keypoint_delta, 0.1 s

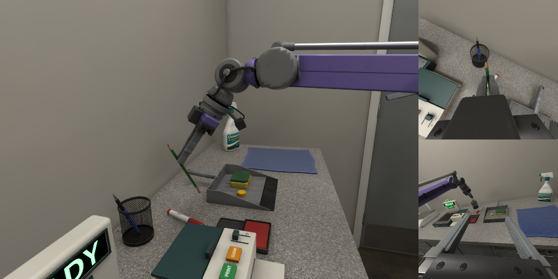R 592 74 761, -98 20 3, 10 35 93, 80. L -78 199 584, -56 83 6, -18 -19 97, 5. Camera 405, -1 25 97, 100 4 0

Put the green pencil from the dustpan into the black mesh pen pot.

R500500500 L493495477482486496476481505
